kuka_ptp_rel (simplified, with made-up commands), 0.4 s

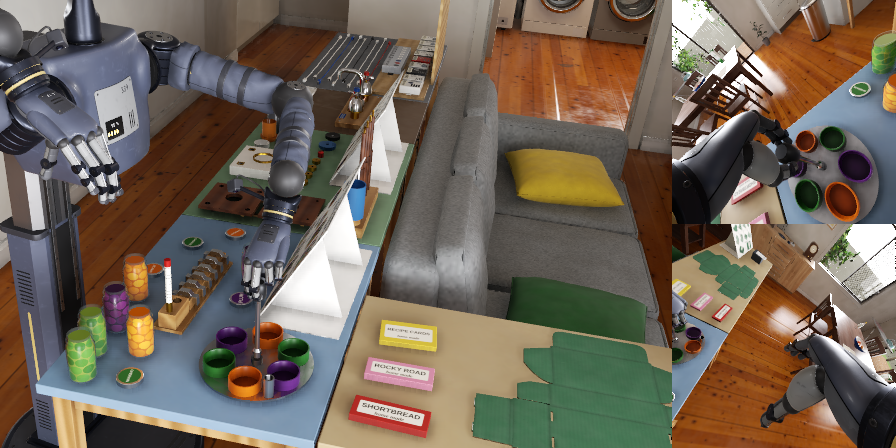R joints 38 116 -10 109 113 -74 13, 385 -459 537, 0 0 -100, 100 0 0, 96, tips 15 -12 123, 21 106 124, 4 106 125, -13 107 122, -28 104 102. L joints 80 12 -94 82 92 -47 -19, 504 -116 190, 1 0 -100, -8 100 0, 24, tips 16 -24 124, 24 -64 125, 6 -64 126, -10 -41 57, -22 -41 52. Torso joints 770. Base. Camera 1058 -1274 1034, -29 83 -48, 93 36 7

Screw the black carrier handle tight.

R: PTP_REL {A1 -0.03, A2 -0.12, A3 -0.17, A4 -0.05, A5 -0.12, A6 0.10, A7 -0.06}
L: PTP_REL {A1 -3.09, A2 -10.79, A3 7.27, A4 -22.92, A5 17.00, A6 -25.22, A7 -50.84}
L: GRIP(9.4)
L: SET_thumb({thumb_x -0.9, thumb_y 0.9, thumb_z 0.0})
L: SET_ring({ring_x -0.9, ring_y -0.7, ring_z -0.8})
